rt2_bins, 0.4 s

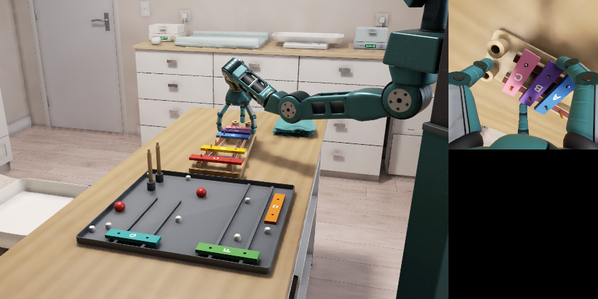R 684 153 844, 5 -5 -100, -72 69 -7, 122, tips 0 -65 153, 61 35 153, -62 36 153. Base. Camera -711 993 1366, 82 -46 -35, -49 -87 0

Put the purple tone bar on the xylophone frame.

0 128 128 127 128 128 128 48 128 125 128 131 130 128 125 129 128 128 128 128
